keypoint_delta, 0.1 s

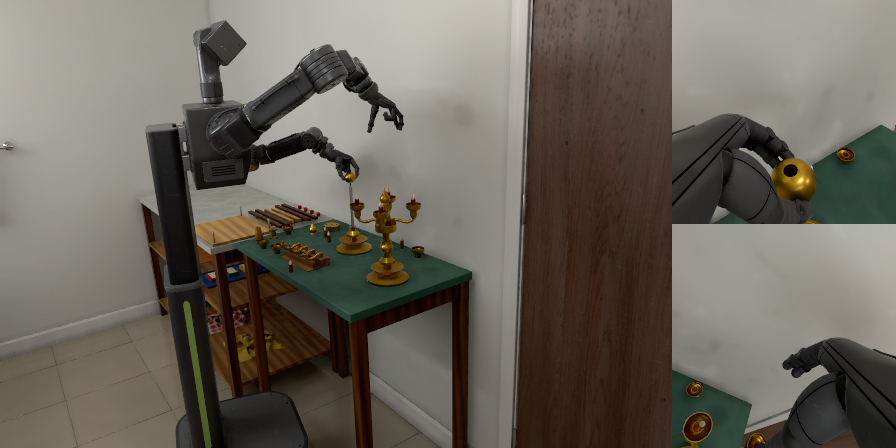R 139 212 1693, 0 100 0, 95 0 31, 81, tips 13 -11 103, 20 89 104, 5 90 105, -8 34 56, -18 33 50. L 23 410 1934, 21 85 -49, -92 0 -39, 35, tips 13 -15 105, 20 -63 106, 5 -63 105, -8 -36 47, -18 -35 43. Base. Camera 695, -2 29 96, 100 6 0

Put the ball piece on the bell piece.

R500500500t500500500i500500500m500500500r500500500l500500500 L500520499513501507486501496t502482497i499509498m500509497r500501501l500501501 B500500500
